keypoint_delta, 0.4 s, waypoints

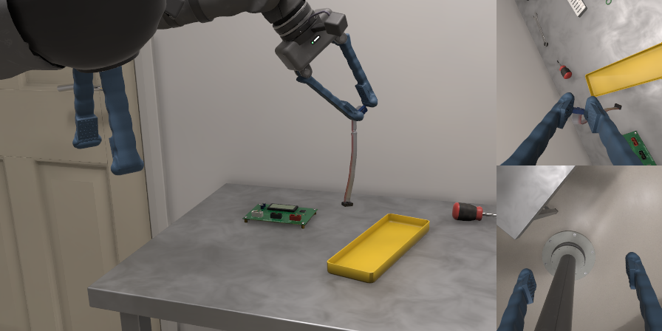R -173 188 718, 0 100 0, 51 0 -86, 124. L 169 216 1025, 59 80 14, -74 60 -30, 16. Camera 459, -1 29 96, 100 5 0

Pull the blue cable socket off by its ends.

R500500500 L519514517533475508511489484
